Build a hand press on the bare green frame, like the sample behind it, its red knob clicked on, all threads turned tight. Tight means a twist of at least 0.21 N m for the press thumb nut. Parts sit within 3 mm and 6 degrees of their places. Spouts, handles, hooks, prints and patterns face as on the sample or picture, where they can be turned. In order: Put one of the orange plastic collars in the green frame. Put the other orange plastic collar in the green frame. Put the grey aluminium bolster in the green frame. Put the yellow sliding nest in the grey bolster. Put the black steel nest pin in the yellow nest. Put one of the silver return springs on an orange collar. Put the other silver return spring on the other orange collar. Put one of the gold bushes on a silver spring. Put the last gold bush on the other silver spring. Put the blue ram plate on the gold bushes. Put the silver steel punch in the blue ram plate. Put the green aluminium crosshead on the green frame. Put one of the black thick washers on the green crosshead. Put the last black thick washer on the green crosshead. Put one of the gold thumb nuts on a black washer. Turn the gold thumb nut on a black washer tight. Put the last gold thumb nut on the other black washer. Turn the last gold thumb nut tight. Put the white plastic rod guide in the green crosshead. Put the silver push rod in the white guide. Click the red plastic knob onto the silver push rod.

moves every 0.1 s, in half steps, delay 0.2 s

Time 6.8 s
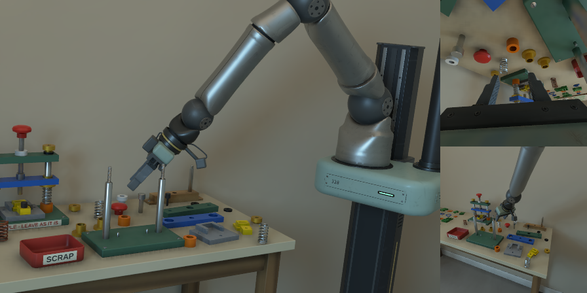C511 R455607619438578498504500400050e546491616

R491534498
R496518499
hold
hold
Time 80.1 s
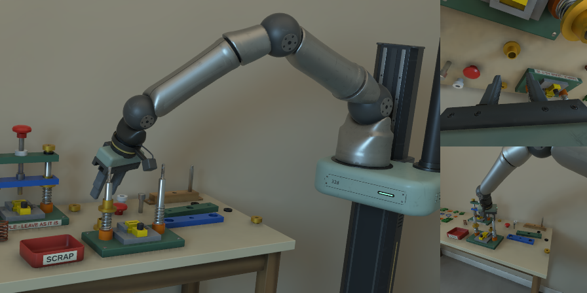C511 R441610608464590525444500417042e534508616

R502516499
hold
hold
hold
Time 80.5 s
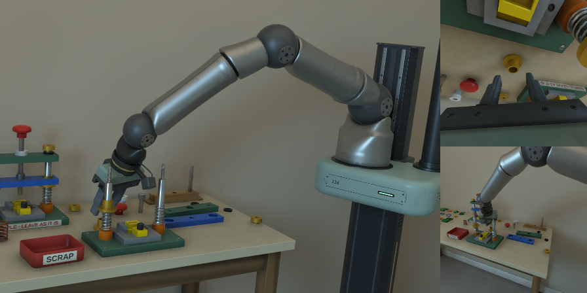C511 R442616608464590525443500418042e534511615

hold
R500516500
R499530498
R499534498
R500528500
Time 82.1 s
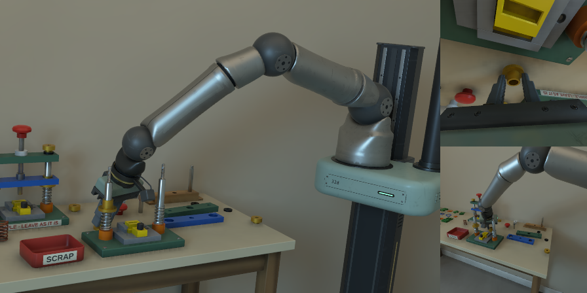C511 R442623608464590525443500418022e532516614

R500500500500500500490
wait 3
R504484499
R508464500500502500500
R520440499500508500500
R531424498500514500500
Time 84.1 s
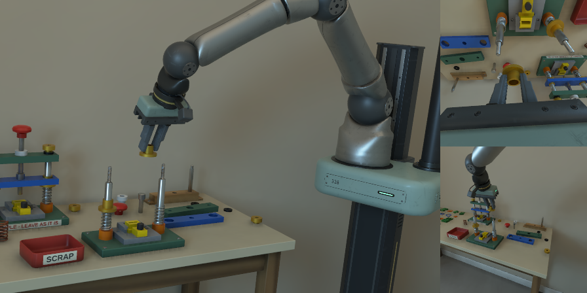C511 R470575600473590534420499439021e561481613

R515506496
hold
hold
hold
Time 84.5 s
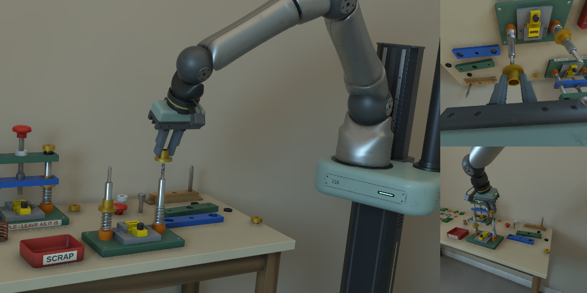C511 R476576599475590536417500443021e563481612

hold
R500518500500502500500
R501536502
R499544502
R500542500
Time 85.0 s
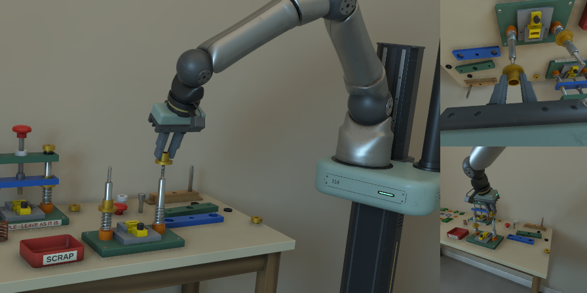C511 R476580599475590536417500444021e562483611

R500534500
R500524500
R500512500
hold
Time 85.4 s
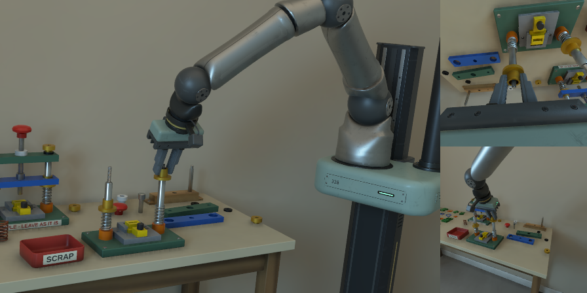C511 R476588599476590536417500444021e560486608

hold
hold
R500516500
R500536500
R500552500
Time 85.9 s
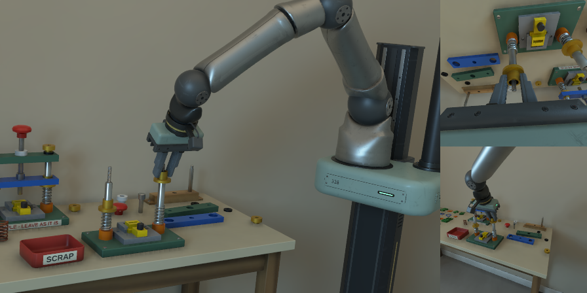C511 R476589599475590536417500444021e560487608

R499554498
R500544500
R500528500
R502514499
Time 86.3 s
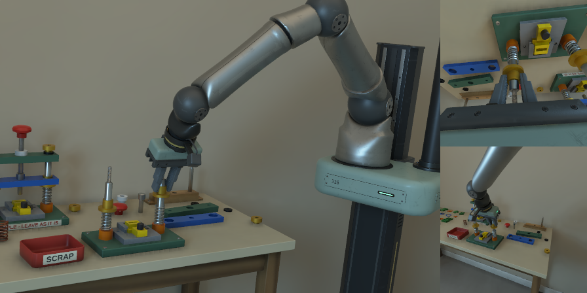C511 R476600599476590536417500444021e557493605

hold
R500500500
hold
R500500500500500500529
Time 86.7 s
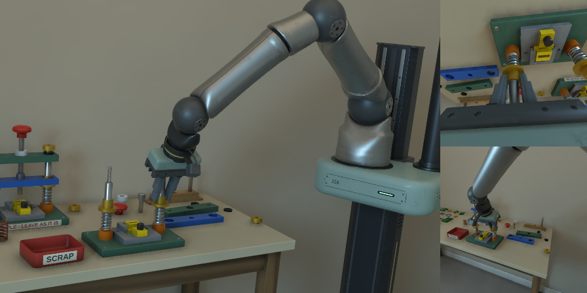C511 R476602599475590536417500444021e557494604

hold
R500500500
hold
R500496500
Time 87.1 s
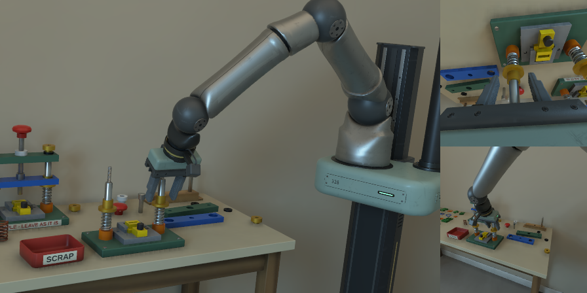C511 R476602599475590536417500444050e557494604

R504482493
R509464487500498500500
R511440487498486499500
R512422491495474495500
R512418497492468494500
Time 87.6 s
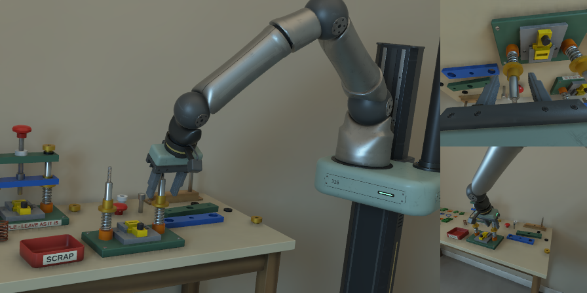C511 R477597597475590535418500442050e560489606

R511422501494466491500
R509426504494464491500
R509432510494464491500
R511442516494466491500
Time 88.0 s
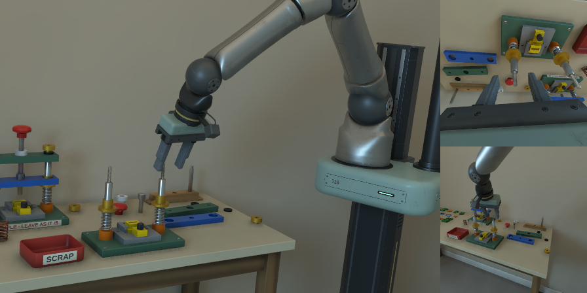C511 R480579596472593524435500424050e565474619

R510452522495466491500
R510464530495466491500
R512478536497468490500
R511500541497468490500
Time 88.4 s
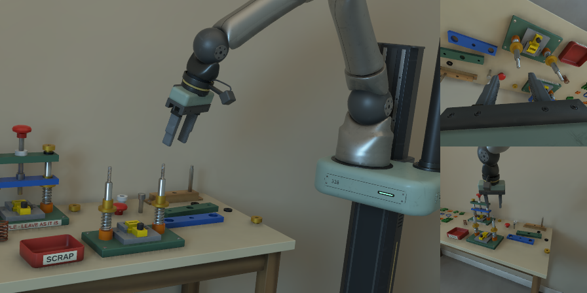C511 R482567600473596512458500409050e567465632

R511520541497468490500
R510540545497468490500
R512552542497466490500
R513562540499464490500
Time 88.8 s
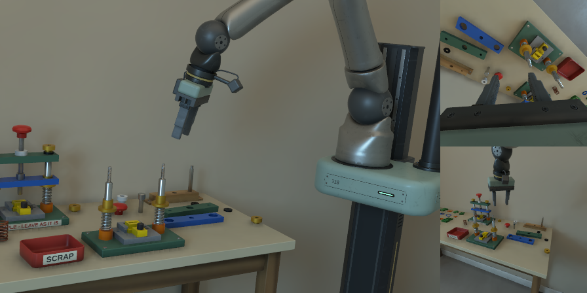C511 R485568609478597504481500402050e565462641

R515570539501464489500
R515576539501466489500
R514578538501466489500e449524526
R514580538502466491500
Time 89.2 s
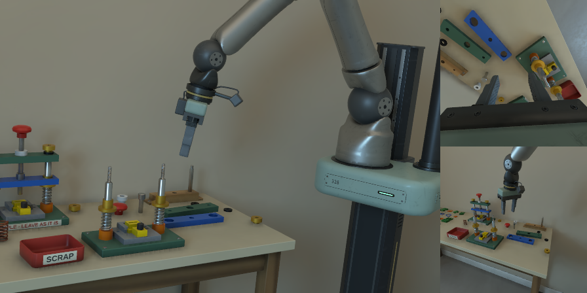C511 R488583618485599499508500400050e557465645

R514584538502464491500
R514586536504464491500
R514586536504466491500
R513578532504470491500
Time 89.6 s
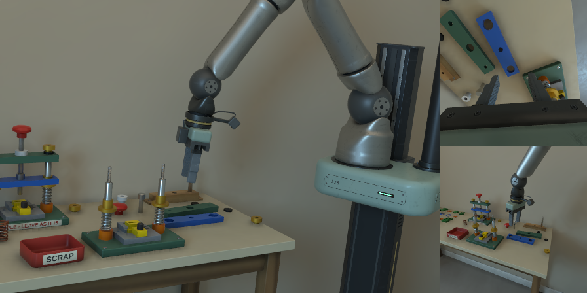C511 R491601626493600497534500406050e545473650

R510566528504476493500
R507548519503482495500
R506532513501488498500
R502516508
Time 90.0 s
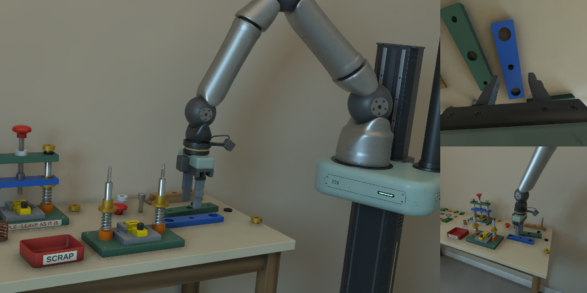C511 R493617633499600500553500415050e535481652

R501504502500498500500
hold
hold
hold
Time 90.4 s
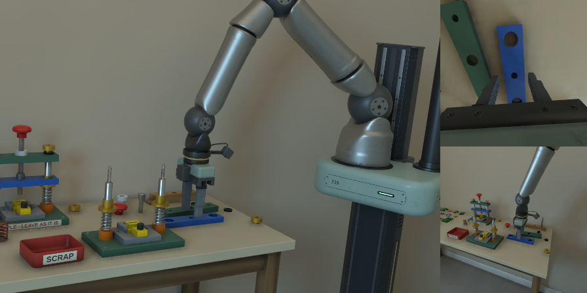C511 R494620634500600500557500418050e534482652

R500514500
R499526498
R499530498
R500524500
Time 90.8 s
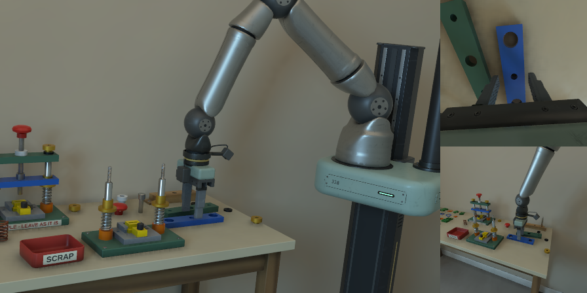C511 R494623634500600500557500418050e533484651

R500514500
hold
hold
hold
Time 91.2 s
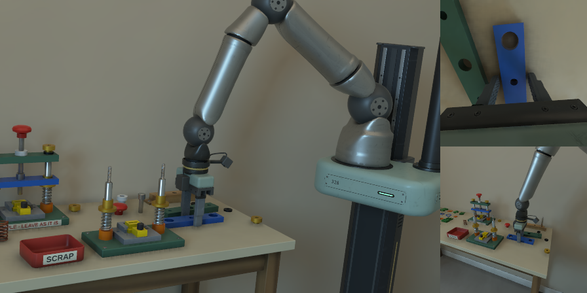C511 R494626634500600500557500418050e531487650

R500500500500500500460
R500500500500500500460
R500500500500500500460
R500500500500500500490
R500500500500500500490
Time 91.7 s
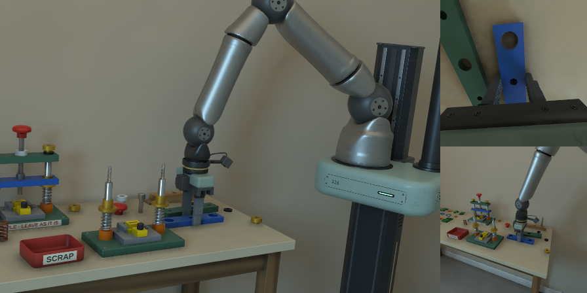C511 R494626634500600500557500418040e531487650

R500500500500500500490
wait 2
R497482497
R491464490
R480442481
R469426469
R463414462
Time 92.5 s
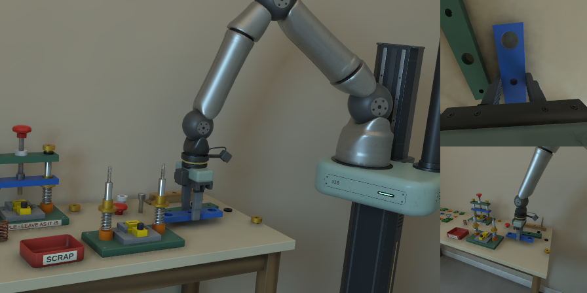C511 R491619632500600500557500418040e534483651

R462412461
R462414459
R461416457
R463416454
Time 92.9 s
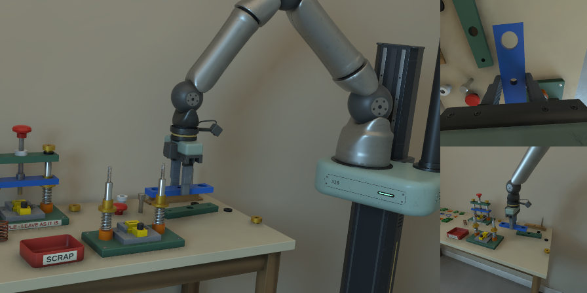C511 R483600623500600500557500418040e540477650

R464418452500502500500
R465422447
R465432439
R462456428
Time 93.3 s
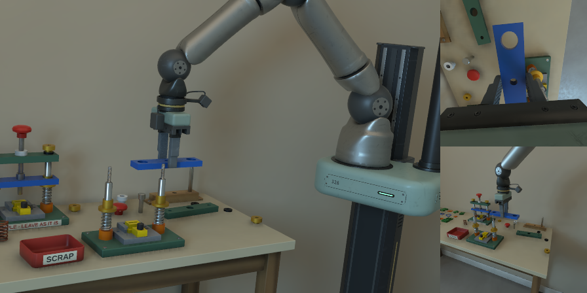C511 R475582612500600500556500417040e543475647

R458482420
R461502426
R469510438
R477512454
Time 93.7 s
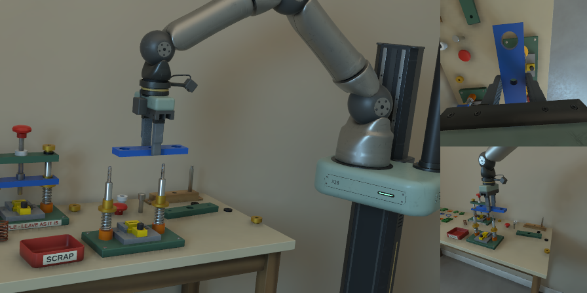C511 R468576598501600500556500417040e540480641

R484512471
R492506486
hold
hold
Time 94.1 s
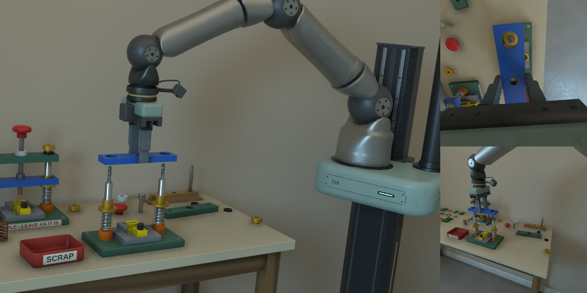C511 R463579589500600500556500417040e535489635

hold
hold
R501512502
R501528502
R501546502
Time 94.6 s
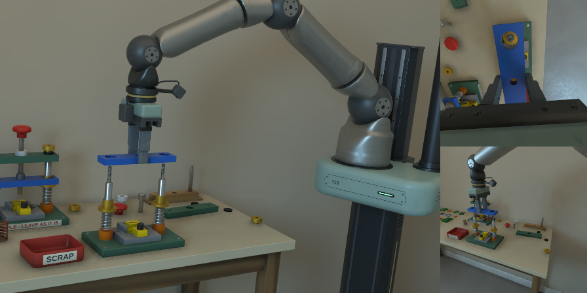C511 R463580589500600500556500417040e534490634

R501556502
R500558500
R500552500
R500536500
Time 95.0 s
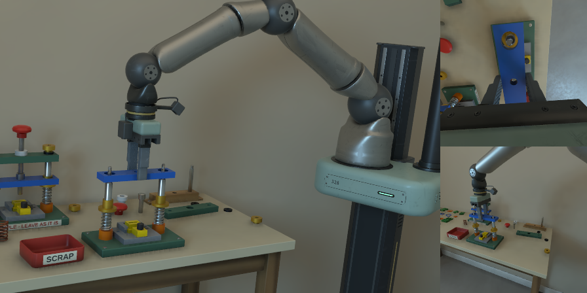C511 R463592589500600500556500417040e532494633

R500524500
R502512499
hold
hold
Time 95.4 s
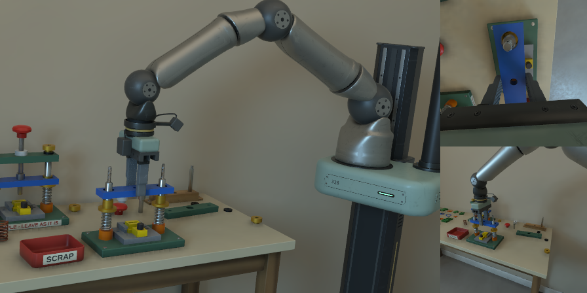C511 R463598589500600500556500417040e530497632

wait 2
R498500501
R498504501
R500510500
R500510500
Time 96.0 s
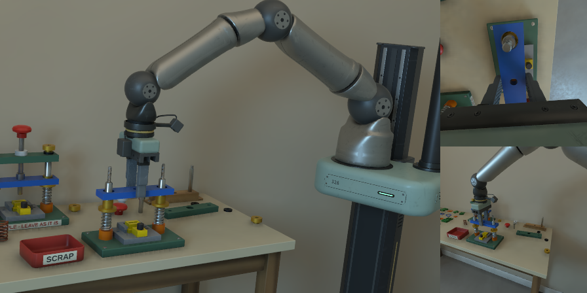C511 R463599589500600500556500417040e530497632

R500510500
R500510500
R500510500
R500510500
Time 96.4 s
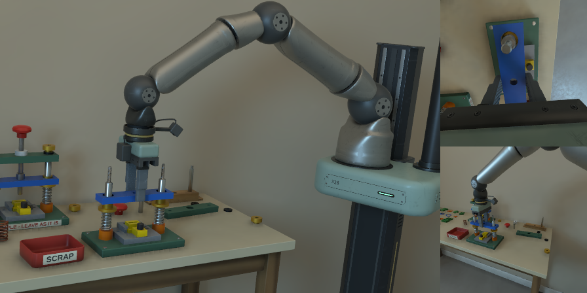C511 R463601589500600500556500417040e530499632

R500510500
R500510500
R500506500
hold
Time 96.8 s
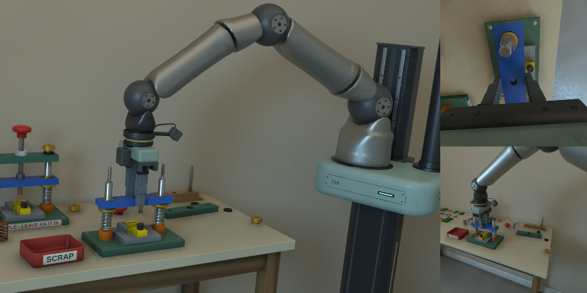C511 R463604589500600500556500417040e529500631

hold
R500502500500500500512
hold
hold
hold
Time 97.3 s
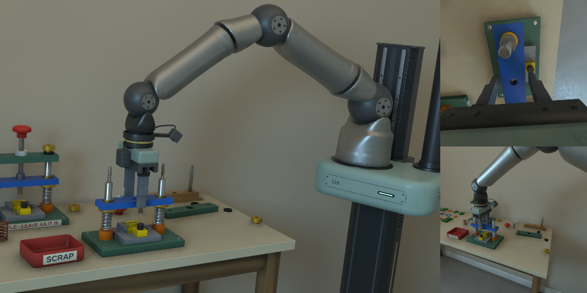C511 R463604589500600500556500417052e529500631

R501496502
R501480504500504500500
R503462510500508500500
R506452521500518500500e514462521
R507458540500526500500
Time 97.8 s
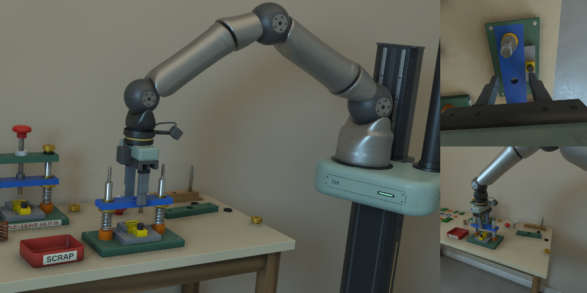C511 R463600590500600500553500415052e530497632

R505478563500532500500
R504498582500536500500
R500514598500538500500
R498524600500536500500
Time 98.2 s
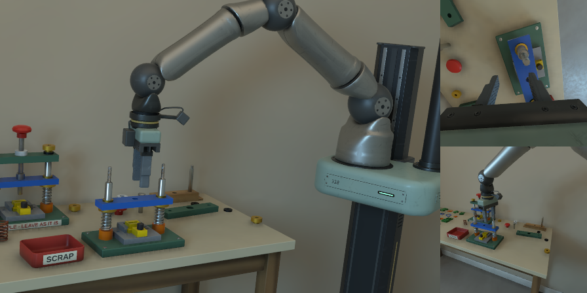C511 R464595603500600500532500405052e533489639

R497532602500536500500
R496534601500536500500
R492534600500536500500
R490536592500536500500
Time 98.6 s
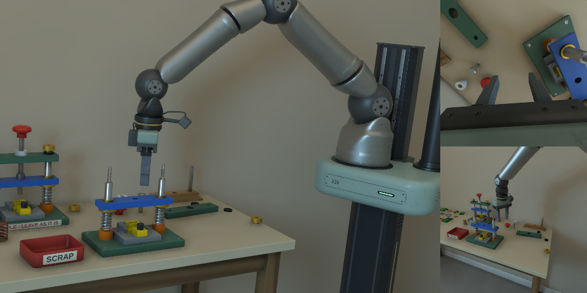C511 R464601625500600500505500400052e532486647

R488534576500532500500
R487530558502526499500
R488522539502520499500
R490514524500512500500
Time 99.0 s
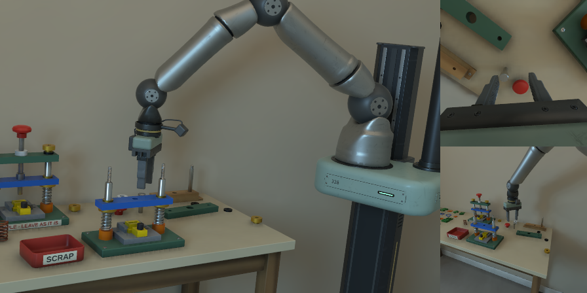C511 R461608642500600500481500402052e528489653

R495508512501506502500
hold
R499500498500500500500
hold
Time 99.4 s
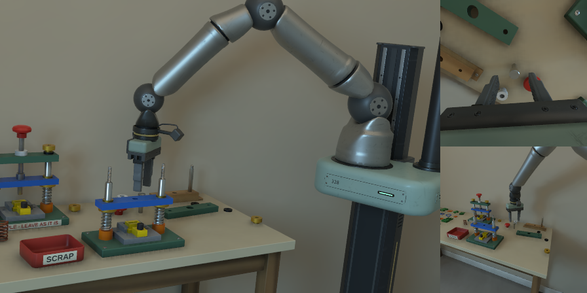C511 R460611646499600500474500403052e527491653

hold
hold
R501512498500500500488
R501526498
R501530498
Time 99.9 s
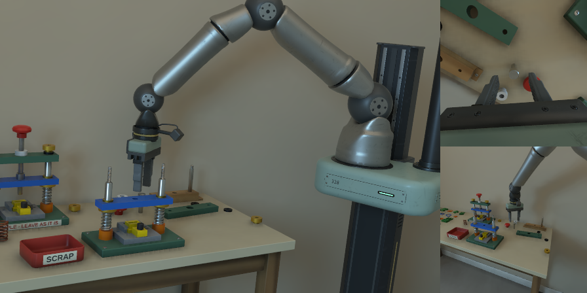C511 R460611646499600500475500403052e526492653

R502524499
R500514500
hold
hold
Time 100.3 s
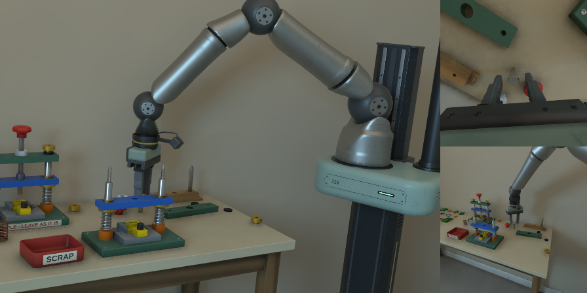C511 R460616645500600500475500403040e525494653

hold
R500500500500500500460
hold
hold
hold
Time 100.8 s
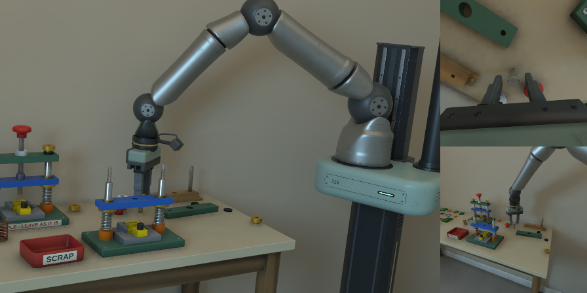C511 R460617645499600500475500403025e524495653

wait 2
R500484494500502500500
R502468483500506500500
R505450464500516500500
R506440445500524500500
